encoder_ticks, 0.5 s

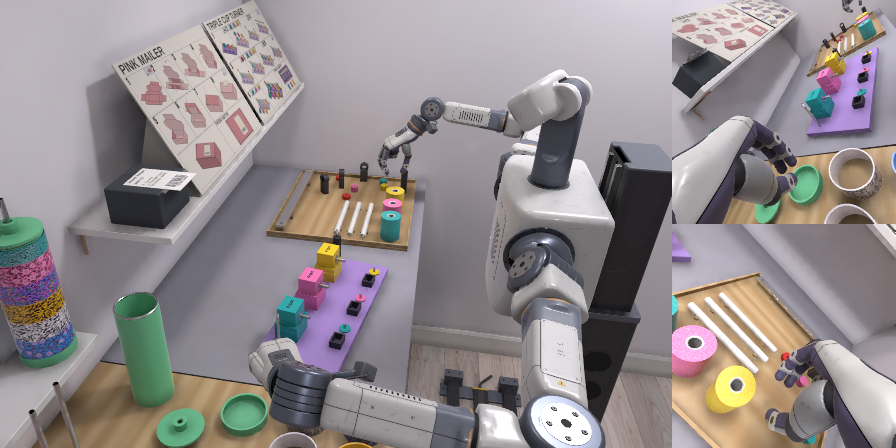R joints 90 109 -85 105 104 -60 -21, 394 -557 134, 1 1 -100, 97 23 1, 35, tips 15 22 124, 24 72 126, 7 71 125, -10 40 66, -21 39 59. L joints 36 87 -30 90 138 -68 -66, 489 424 172, 17 -29 -94, -47 81 -34, 5, tips 15 -37 124, 24 -57 125, 6 -56 126, -10 -40 66, -22 -39 60. Torso joints 578. Base. Camera 290 1060 861, 15 -85 -50, -98 -18 1
3075,3288,1080,3239,3230,1371,1813,35,15,22,124,24,72,126,7,71,125,-10,40,66,-21,39,59,2456,3035,1712,3074,3614,1278,1298,5,15,-37,124,24,-57,125,6,-56,126,-10,-40,66,-22,-39,60,578,0,0,2048

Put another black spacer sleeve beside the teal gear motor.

3109,3282,1032,3026,3328,1309,1567,35,15,21,124,24,72,126,7,72,125,-10,40,66,-20,39,59,2456,3034,1712,3073,3613,1277,1297,5,15,-37,124,24,-57,125,6,-56,125,-10,-41,66,-21,-39,60,579,0,0,2048
